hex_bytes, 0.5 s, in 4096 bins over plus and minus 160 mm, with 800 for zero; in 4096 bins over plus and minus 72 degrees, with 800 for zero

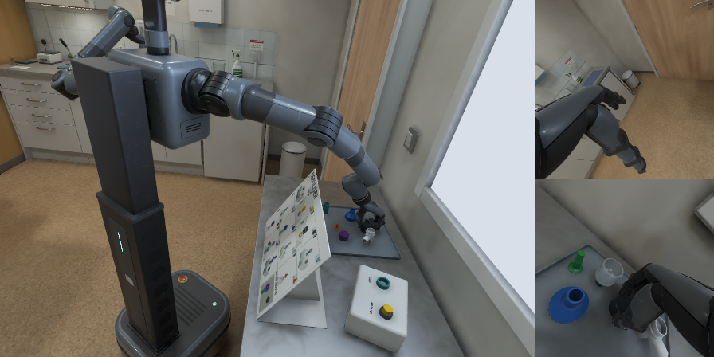R 454 694 884, 0 100 -1, 100 0 -1, 34, tips 17 20 124, 26 70 125, 6 70 125, -13 40 67. L -536 263 1433, 0 100 0, -59 0 -81, 96, tips 17 13 122, 29 -106 123, 6 -107 125, -18 -107 121. Base. Camera 1526, 4 50 86, 100 -8 0

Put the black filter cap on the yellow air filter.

78581F5868027FF8A2E04849A6D6F97E36F47928006C677E8008017BE800800800800800800000800800800800800800800800800800800800800800800
